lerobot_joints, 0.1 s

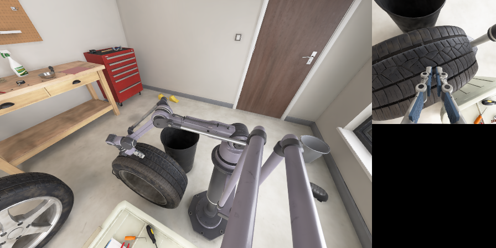R joints -15 79 133 -18 111 -59, 532 74 689, -26 -37 -89, -93 36 13, 8. Camera 37 403 1396, 33 -69 -64, -90 -43 0
{"j1.pos": -15.3, "j2.pos": 79.3, "j3.pos": 133.3, "j4.pos": -17.9, "j5.pos": 110.6, "j6.pos": -58.5, "grip.pos": 8}

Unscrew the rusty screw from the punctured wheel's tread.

{"j1.pos": -15.2, "j2.pos": 79.2, "j3.pos": 133.5, "j4.pos": -17.9, "j5.pos": 110.6, "j6.pos": -58.5, "grip.pos": 9}
